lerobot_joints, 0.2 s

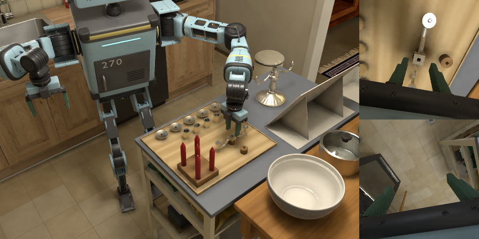R joints 134 72 -95 121 -74 101 -129, 379 -346 290, 0 0 -100, 0 100 0, 110. L joints 110 47 -105 81 93 -75 -42, 558 339 83, 0 0 -100, 97 26 0, 44. Torso joints 459. Base. Camera 1551 -259 1077, -73 26 -63, 37 93 -4
{"right_j1.pos": 134.0, "right_j2.pos": 72.0, "right_j3.pos": -94.7, "right_j4.pos": 121.2, "right_j5.pos": -74.0, "right_j6.pos": 101.5, "right_j7.pos": -129.4, "right_grip.pos": 100, "left_j1.pos": 109.9, "left_j2.pos": 47.2, "left_j3.pos": -105.2, "left_j4.pos": 80.6, "left_j5.pos": 92.7, "left_j6.pos": -74.8, "left_j7.pos": -41.9, "left_grip.pos": 40, "t1.pos": 459.4, "forward.pos": 0.0, "left.pos": 0.0, "turn_left.pos": 0.0}

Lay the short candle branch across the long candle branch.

{"right_j1.pos": 134.0, "right_j2.pos": 72.0, "right_j3.pos": -94.8, "right_j4.pos": 121.2, "right_j5.pos": -74.0, "right_j6.pos": 101.5, "right_j7.pos": -129.5, "right_grip.pos": 100, "left_j1.pos": 109.7, "left_j2.pos": 47.2, "left_j3.pos": -105.2, "left_j4.pos": 80.7, "left_j5.pos": 92.5, "left_j6.pos": -74.6, "left_j7.pos": -41.9, "left_grip.pos": 40, "t1.pos": 459.4, "forward.pos": 0.0, "left.pos": 0.0, "turn_left.pos": 0.0}
